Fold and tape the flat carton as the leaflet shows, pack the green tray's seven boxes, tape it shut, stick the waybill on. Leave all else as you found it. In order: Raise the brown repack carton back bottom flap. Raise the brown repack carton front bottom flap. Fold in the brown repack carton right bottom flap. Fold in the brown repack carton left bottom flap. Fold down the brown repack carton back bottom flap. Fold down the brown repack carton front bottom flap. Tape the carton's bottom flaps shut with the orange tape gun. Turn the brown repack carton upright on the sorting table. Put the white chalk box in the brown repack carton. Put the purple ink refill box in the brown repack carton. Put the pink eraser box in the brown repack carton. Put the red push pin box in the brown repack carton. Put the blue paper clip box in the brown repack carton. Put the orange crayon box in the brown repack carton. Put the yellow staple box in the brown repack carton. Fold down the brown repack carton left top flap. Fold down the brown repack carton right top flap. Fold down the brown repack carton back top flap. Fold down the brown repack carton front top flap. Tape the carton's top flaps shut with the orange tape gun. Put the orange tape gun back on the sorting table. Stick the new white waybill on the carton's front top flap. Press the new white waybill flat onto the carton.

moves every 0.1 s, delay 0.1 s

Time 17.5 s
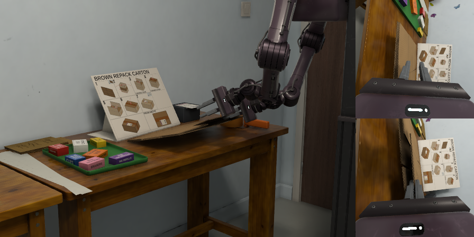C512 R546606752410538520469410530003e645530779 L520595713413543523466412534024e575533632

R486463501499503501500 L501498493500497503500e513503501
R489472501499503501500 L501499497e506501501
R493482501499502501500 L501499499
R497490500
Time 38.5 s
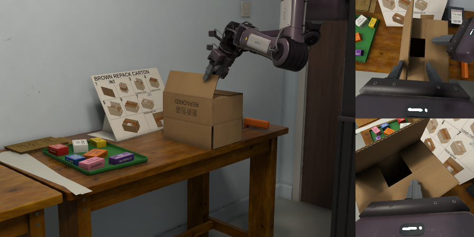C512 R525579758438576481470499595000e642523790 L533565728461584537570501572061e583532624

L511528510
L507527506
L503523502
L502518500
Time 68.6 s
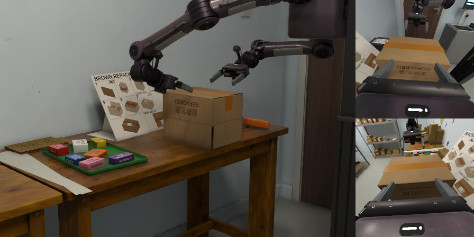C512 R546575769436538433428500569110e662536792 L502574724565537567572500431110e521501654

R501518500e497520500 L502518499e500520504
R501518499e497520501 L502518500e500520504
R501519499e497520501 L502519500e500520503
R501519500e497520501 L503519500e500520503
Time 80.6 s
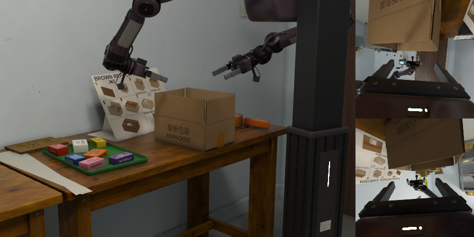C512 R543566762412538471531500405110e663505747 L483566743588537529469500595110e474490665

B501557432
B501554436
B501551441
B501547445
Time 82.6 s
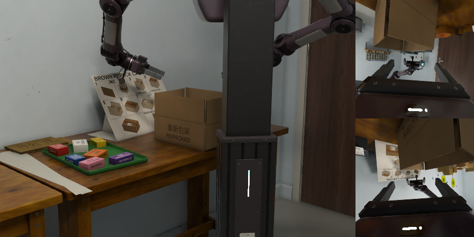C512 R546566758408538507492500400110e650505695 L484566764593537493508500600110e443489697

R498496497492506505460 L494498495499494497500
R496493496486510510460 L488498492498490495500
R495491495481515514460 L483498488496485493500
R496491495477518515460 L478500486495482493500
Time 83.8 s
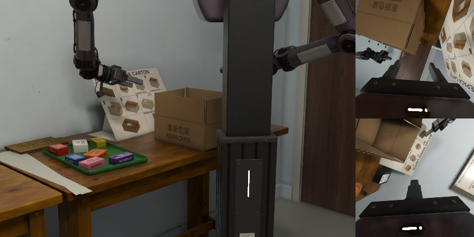C512 R545559757417515554463413468000e649521665 L456573748581535547443526578077e422486665

R512498499474520512500 L475517481487485506500
R513499499475521513500 L475518481487485506500
R515500498475521514500 L476518481487485507500
R518500497476521514500e488507475 L476518481486486507500
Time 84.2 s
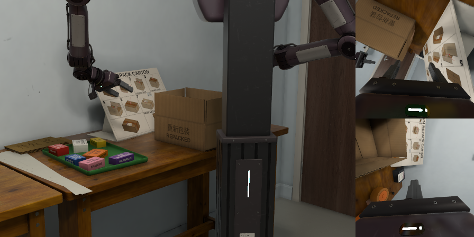C512 R550558757433526570479403515000e646524653 L444581740564552556424533556077e419480658

R520500497476522514500e486506475 L476518481486486507500
R521501495477522514500 L477518480485486507500
R523501494478522515500 L478518480485486506500
R526502494479523515500 L478517481485487507500
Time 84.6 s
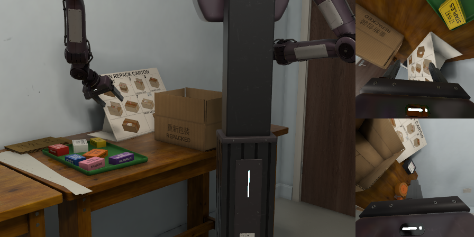C512 R558559755451540578511415551000e641526642 L433590732546570554411534530077e417476653

R528502493479524515500 L478517480485488507500
R529502491480525516500 L478517480485488507500
R531502489482525516500 L479517480484488507500
R533502487483526515500 L479516480484489508500
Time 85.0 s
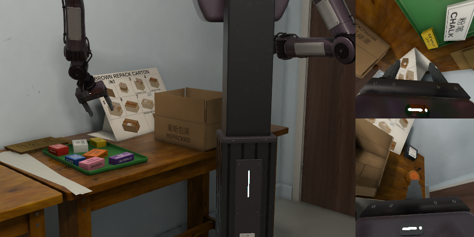C512 R571560751469555578552441562000e635527632 L423598723528586543404529505077e417474652

R534503485483527515500 L478516479483490508500
R535504484484527515500 L478516478482490508500
R536504483485528515500e474500479 L478515479483491508500
R535504482486527514500e471499480 L479514479483493508500
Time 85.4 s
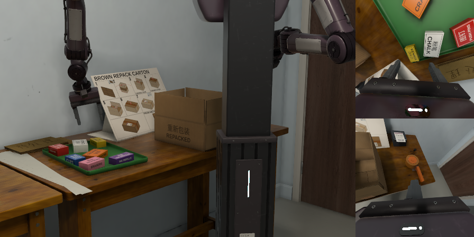C512 R586561745485568572585472544000e628526622 L413606714512597522403516484077e418476655

R532503482488525512500e472499484 L481513480484495507500
R525502486492519509500e478499489 L486510485488497506500
R517502490495512506500 L491506490492498504500
R510501495497506503500 L496502495496499502500
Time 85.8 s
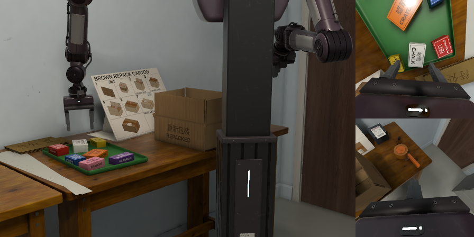C512 R598563738496577563598492516000e616525614 L405611707501600502403502475077e420481662

R504500498
hold
hold
hold
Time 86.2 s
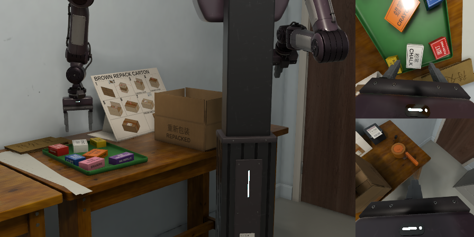C512 R599563737496579562599494513000e613525613 L404612706500600500403500475077e420482664

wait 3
L502505499
L502512499
L502520499
L502524499
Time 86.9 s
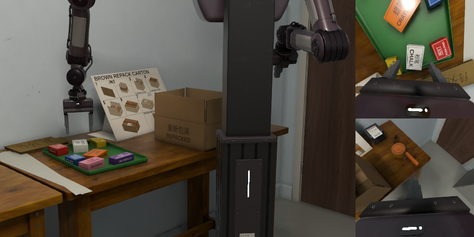C512 R599563737496579562599494513000e613525613 L404614706500600500403500475077e421484665

L502524500
L501521500
L501515499
L501508499
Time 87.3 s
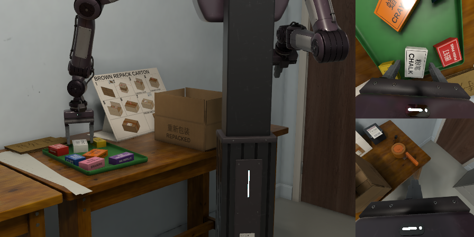C512 R599563737496579562599494513000e613525613 L404625706501600500403501475077e426493670

L501503499
hold
hold
hold
L501499499500501500460
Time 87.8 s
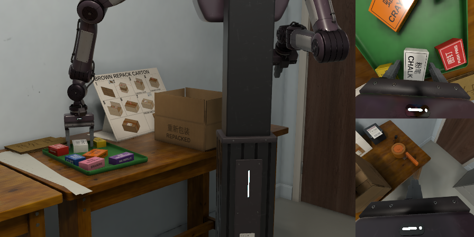C512 R599563737496579562599494513000e613525613 L404628706500600500403500475077e428495671

L501499499500501500460
L501498500500500501460
hold
L501499499500500500460
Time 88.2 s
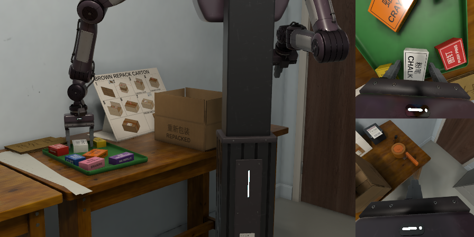C512 R599563737496579562599494513000e613525613 L404628706500600500403500475069e428495671

L501499499500500500460
L501499499500500500490
L501499499500500500490
L501497499500500500490
L501492499
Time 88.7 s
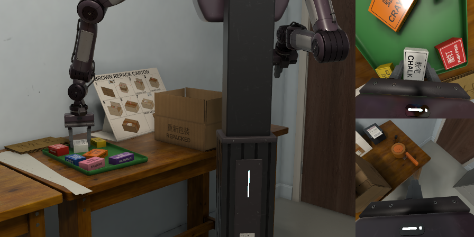C512 R599563737496579562599494513000e613525613 L404628706500600500403500475054e428495671

L503483500500498501500
L508474501499496502500
L518467505498492504500
L531463510497487508500
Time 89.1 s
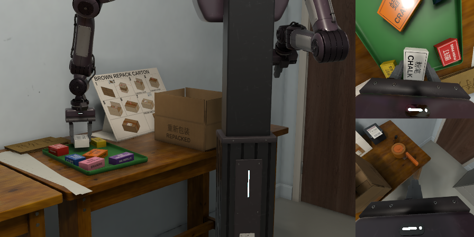C512 R599563737496579562599494513000e613525613 L406621707498600499404498472054e424489668

L541462514498485509500e494480499
L548461516499485508500
L551461517501487506500
L552462517503490503500
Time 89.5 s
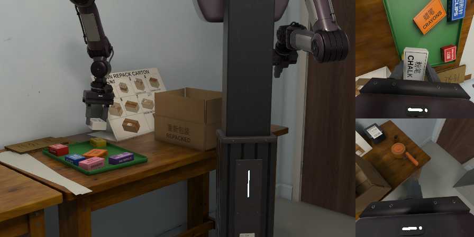C512 R599563737496579562599494513000e613525613 L422605712487599496413486453054e421480666

L553463517504494500500
L554464518505497497500
L556465518505500494500
L558467518505502492500
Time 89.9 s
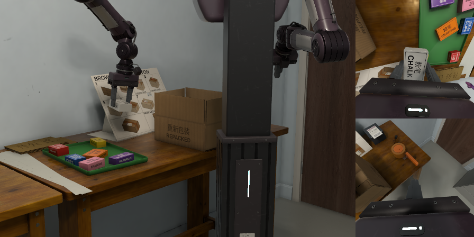C512 R599563737496579562599494513000e613525613 L446588720486599501418489443054e421478669

L560469518505504489500e505497514
L562472516504505487500e506497516
L563477515502505487500e509501521
L565483513499505487500
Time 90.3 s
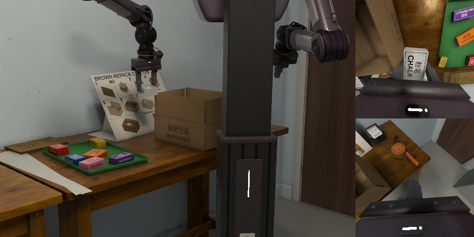C512 R599563737496579562599494513000e613525613 L472575728502600508415506447054e423476674

L567492510497504488500
L565502507496501491500
L561515504495496495500
L556528500495492500500
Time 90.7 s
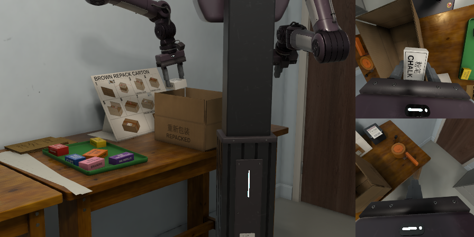C512 R599563737496579562599494513000e613525613 L501571733519598503415518451054e432481688

L549538497496488506500
L541546495497485511500e554528530
L532550493499485512500e554527522
L522550492500487511500
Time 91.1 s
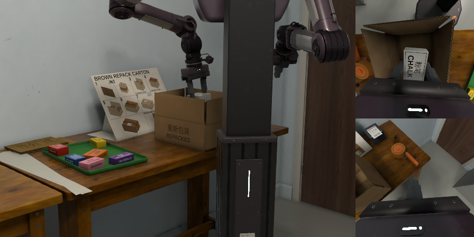C512 R599563737496579562599494513000e613525613 L523588732512599499424508436054e452494702

L514548492501492508500
L508546492501496504500
L504542494
L501538496
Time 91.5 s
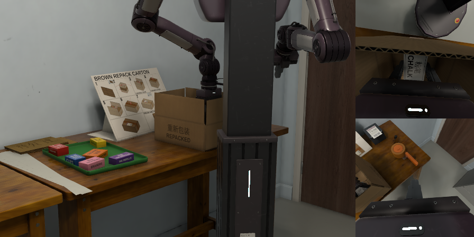C512 R599563737496579562599494513000e613525613 L531610729500600500433499426054e470505704

L500532497
L500524498
L500515499
L500508499
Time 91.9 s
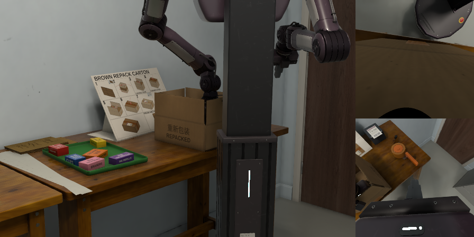C512 R599563737496579562599494513000e613525613 L531625728500600500433500426054e477511701

hold
L499500499
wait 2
L499500499500500500540
L499500499500500500540
L499500499500500500540
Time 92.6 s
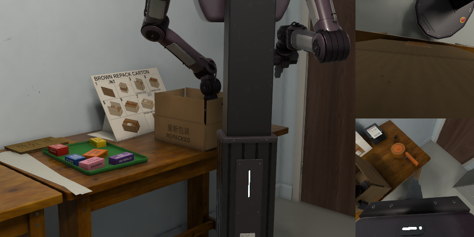C512 R599563737496579562599494513000e613525613 L532627728500600500433500426054e479512701

L499500499500500500540
L500499499500500499540
hold
hold
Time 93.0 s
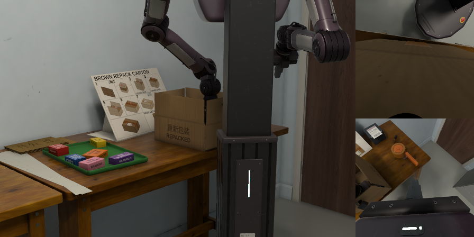C512 R599563737496579562599494513000e613525613 L532627728500600500433500426094e478512701

hold
hold
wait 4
L499499499
L499497499
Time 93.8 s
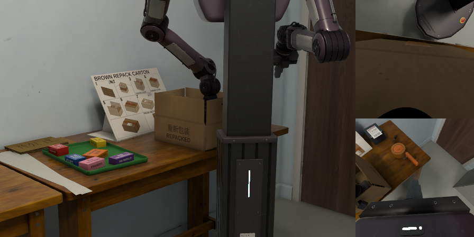C512 R599563737496579562599494513000e613525613 L532627728500600500433500426106e478512701

L499493499
L499485500
L499475501
L497464501
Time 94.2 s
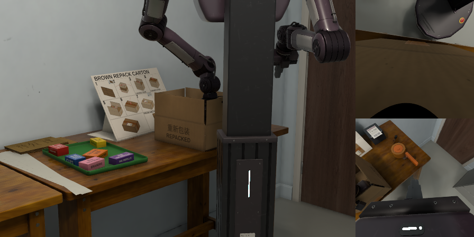C512 R599563737496579562599494513000e613525613 L531624728500600500433500426106e476511701

L496454502e482480509
L494448504500500499500
L493443505501501496500
L491440503501501492500
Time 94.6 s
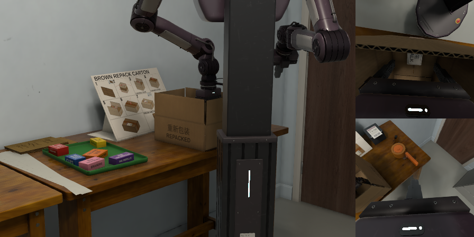C512 R599563737496579562599494513000e613525613 L530604730501600500433501426106e467502704

L490439501502501488500
L484445495504500484500
L475453488505500481500
L465467479506499483500
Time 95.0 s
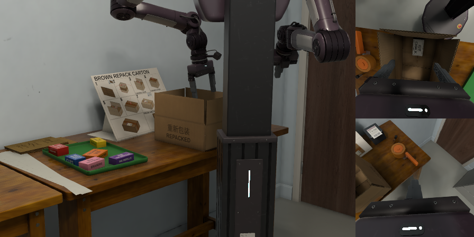C512 R599563737496579562599494513000e613525613 L525578730519598505434516427106e446492698

L457484471506498486500
L454500467504498490500
L453513465503497495500
L454521464502497499500
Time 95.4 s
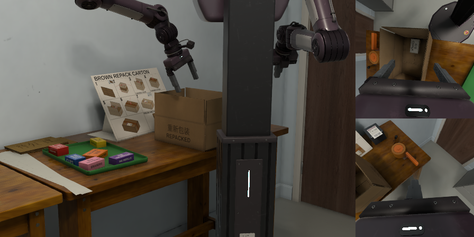C512 R599563737496578562599494513000e613525613 L507570719538591513441535427106e423482670

L455526463500497502500
L456528463499497505500
L457530462498498507500
L458531460497499509500
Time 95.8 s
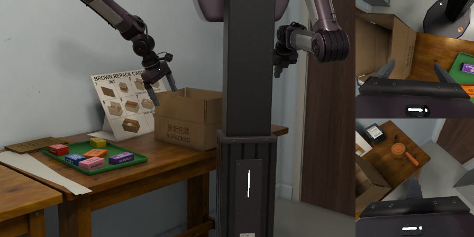C512 R599563737496579562599494513000e613525614 L486581704535592516443534425106e417473651

L458532459497499510500
L459533459496499512500
L461533459494500513500
L464533460494500512500
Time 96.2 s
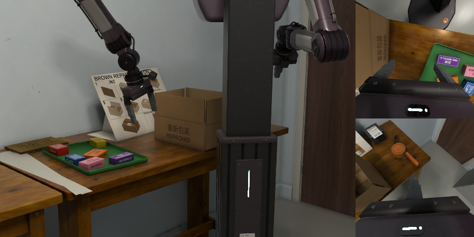C512 R599563737496579562599494513000e613525614 L467596686521597511440522423106e416471645

L466532461494501512500
L472527467494502510500
L482518477496501507500
L491510487498500504500
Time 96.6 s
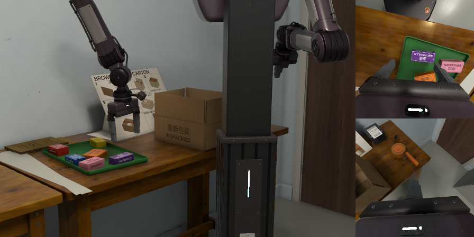C512 R599563737496579562599494513000e613525614 L450611669503600501437503423106e417476646

L497503494499500502500
hold
hold
hold
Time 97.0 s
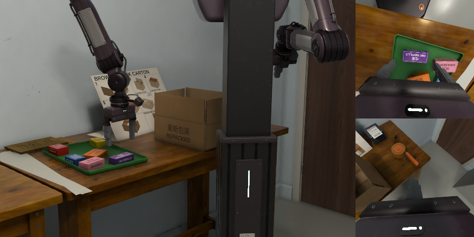C512 R599563737496579562599494513000e613525614 L449613667500600500436500423106e417477646

L502506499e501505507
L502513498
L502519498
L502524496
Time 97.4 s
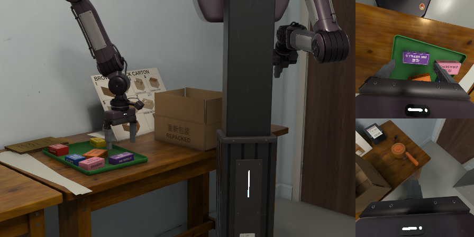C512 R599563737496579562599494513000e613525614 L449617666500600500437500423106e418479649

L502524497
L501521499
L501515499
L501509499
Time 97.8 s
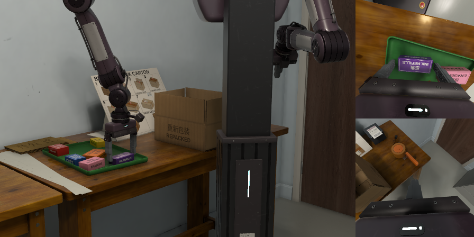C512 R599563737496579562599494513000e613525614 L449628666500600500436500423106e421489653

hold
hold
L501500500
L501500500
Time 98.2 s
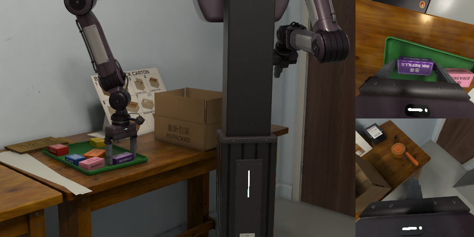C512 R599563737496579562599494513000e613525614 L449629666500600500437500423106e421490653

L501499499500500500460
L501499499500500500460
L501499499500500500460
hold
L500499499500500500460
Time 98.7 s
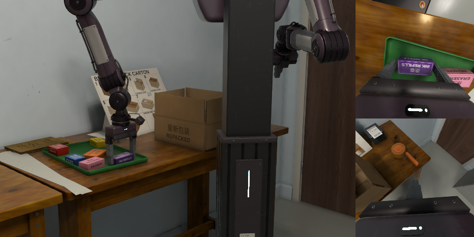C512 R599563737496579562599494513000e613525614 L449629666500600500437500423090e421490653

L500499500500500500490
L501499500500500501490
L501494500501500501490
L502488500500500500500
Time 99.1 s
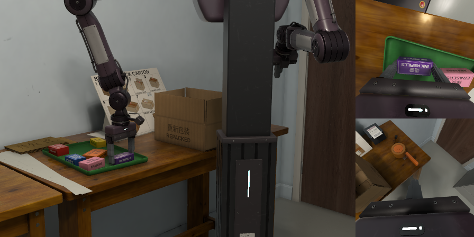C512 R599563737496579562599494513000e613525614 L449629666500600499437500423086e421490654

L505478503500501499500
L510469507499502499500
L519462516498503498500
L528458525497505497500
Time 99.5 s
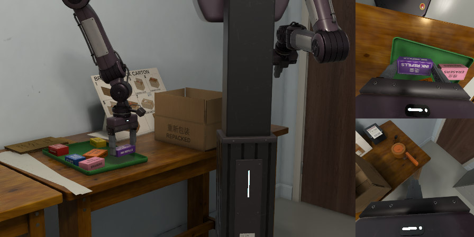C512 R599563737496579562599494513000e613525614 L451620668501600499435500424086e419483651

L534456531497506496500
L537455534498506494500
L538456536499506493500
L538457538500505493500
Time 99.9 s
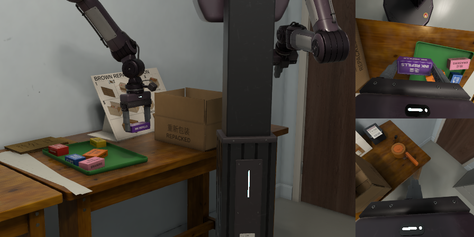C512 R599563737496579562599494513000e613525614 L465601681507600496429502429086e417477652

L539459540501504493500
L539461542503504492500
L539465544505503492500e506503526
L540468546506501492500
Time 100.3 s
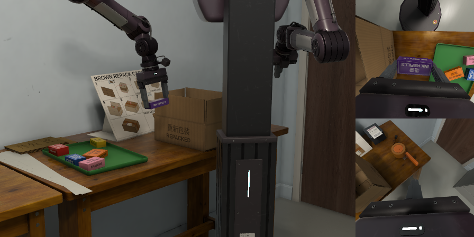C512 R599563737496579562599494513000e613525614 L482583698518598497425512435086e419479659

L540472549507499493500
L540479551508497494500
L539490553509495498500
L537501552509493503500
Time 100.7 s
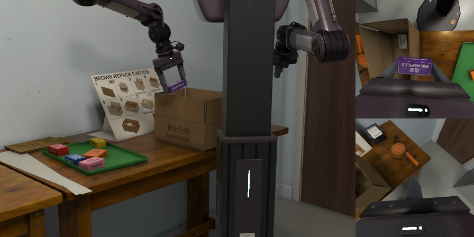C512 R599563737496579562599494513000e613525613 L499571720528596507428526436086e424482673

L532518546505491508500
L526535536500491512500e548522549
L518549520494494515500e554522544
L510557506490497515500e556523534
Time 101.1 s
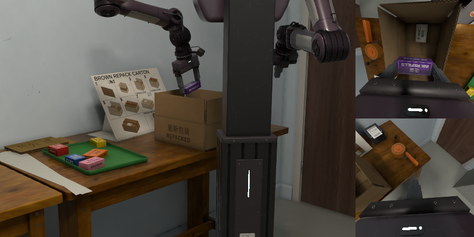C512 R599563737496579562599494513000e613525613 L514579741517597516433523429086e440491693

L504558497489499511500
L500555494491500506500
L498550494
L498545497
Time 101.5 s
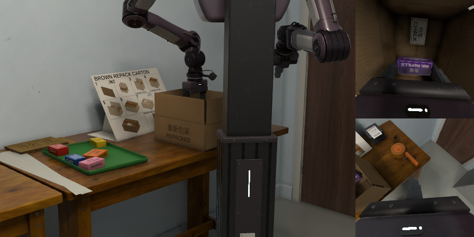C512 R599563737496579562599494513000e613525613 L517604742501600501433501426086e462501703

L498541498500500500500
L499536499
L500528499
L500520499
